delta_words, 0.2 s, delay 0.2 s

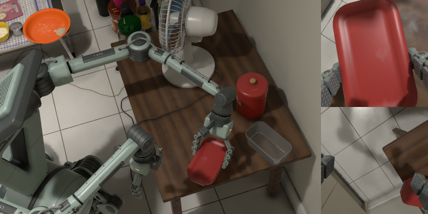R -156 1461 764, 0 100 0, 47 0 88, 116. L 36 1583 898, -22 89 -39, -87 0 49, 97. Camera 1652, -7 81 58, 100 8 0

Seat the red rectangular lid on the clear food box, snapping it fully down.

R right 0 L right 77 up 19 away 8 ccw 43 tipright 1 close 10
